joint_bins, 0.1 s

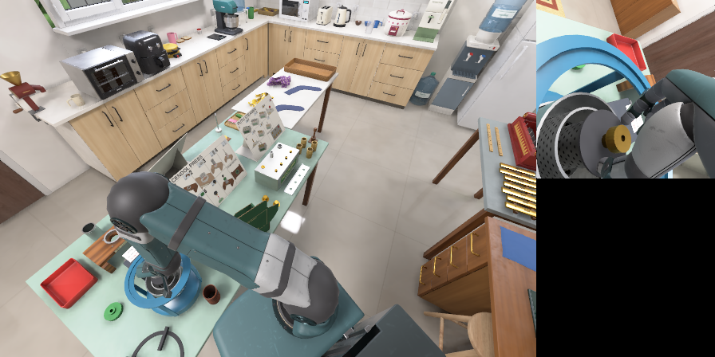R joints -40 53 117 -30 -23, 452 325 222, 21 -13 -97, 54 84 0, 29, tips 15 16 124, 15 77 125, 6 44 74. Torso joints 894. Base. Camera 5 131 1063, 55 -36 -76, -55 -84 0

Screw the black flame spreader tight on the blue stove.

128 128 128 128 128 73 128 130 128 128 126 127 128 128 128 128 128 128 128
